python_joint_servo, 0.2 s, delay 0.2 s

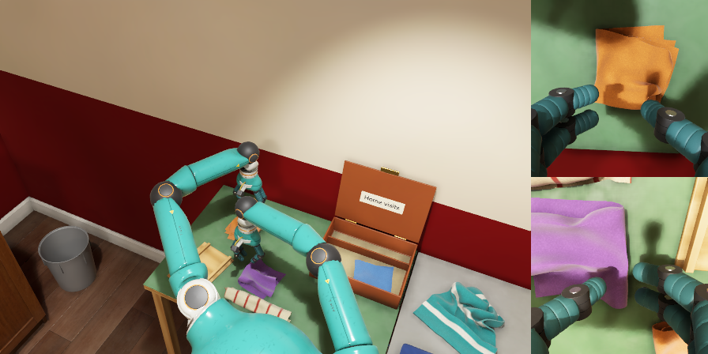R joints 149 -5 -92 47 119 -84 -12, 406 273 79, 0 0 -100, -3 100 0, 22, tips 0 -19 144, 12 19 146, -12 20 146. L joints 142 86 -101 85 -70 92 122, 565 363 147, 1 0 -100, -9 100 0, 34, tips 0 26 145, 12 -25 146, -12 -25 146. Torso joints 299. Base. Camera -437 -284 1336, 65 38 -66, 51 -86 0
right.servo_j([2.602, -0.088, -1.598, 0.820, 2.085, -1.465, -0.208])
right.gripper.move(0.022)
right.move_thumb(0.000, -0.019, 0.144)
right.move_index(0.012, 0.019, 0.146)
right.move_middle(-0.012, 0.020, 0.146)
left.servo_j([2.485, 1.493, -1.763, 1.490, -1.226, 1.600, 2.134])
left.gripper.move(0.034)
left.move_thumb(0.000, 0.026, 0.145)
left.move_index(0.012, -0.025, 0.146)
left.move_middle(-0.012, -0.025, 0.146)
torso.move(0.299)
base.move(0.000, 0.000, 0.000)

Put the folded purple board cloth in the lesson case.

right.servo_j([2.527, -0.107, -1.625, 0.843, 2.030, -1.403, -0.189])
right.gripper.move(0.025)
right.move_thumb(0.000, -0.022, 0.146)
right.move_index(0.012, 0.021, 0.147)
right.move_middle(-0.012, 0.021, 0.147)
left.servo_j([2.483, 1.493, -1.763, 1.490, -1.226, 1.599, 2.134])
left.move_index(0.012, -0.025, 0.147)
left.move_middle(-0.012, -0.025, 0.147)
